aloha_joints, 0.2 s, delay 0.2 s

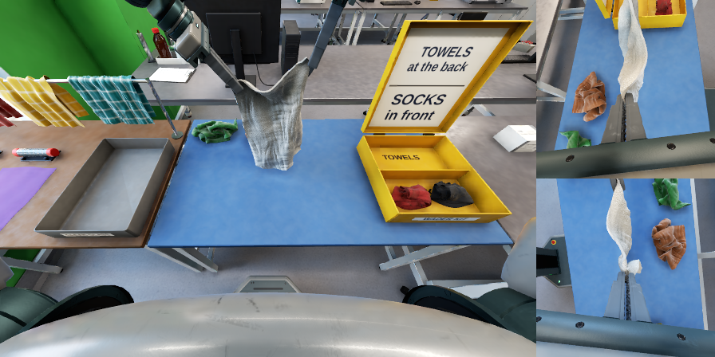R joints 124 30 -103 86 -55 85 -21, 623 -114 462, 2 24 -97, 97 -25 -4, 4. L joints 138 30 -139 102 -26 40 -50, 628 87 395, 15 -55 -82, -98 -19 -4, 3. Torso joints 739. Base. Head 0 54. Camera 129 0 654, 58 0 -82, 0 -100 0
[2.409, 0.528, -2.424, 1.775, -0.446, 0.690, -0.878, 0.02, 2.155, 0.532, -1.793, 1.508, -0.958, 1.481, -0.359, 0.03, 0.739, 0.000, 0.000, 0.000, 0.000, 0.949]

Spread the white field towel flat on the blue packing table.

[2.395, 0.498, -2.319, 1.638, -0.544, 0.977, -0.859, 0.01, 2.123, 0.557, -1.760, 1.519, -0.963, 1.468, -0.492, 0.03, 0.738, 0.000, 0.000, 0.000, 0.001, 0.949]
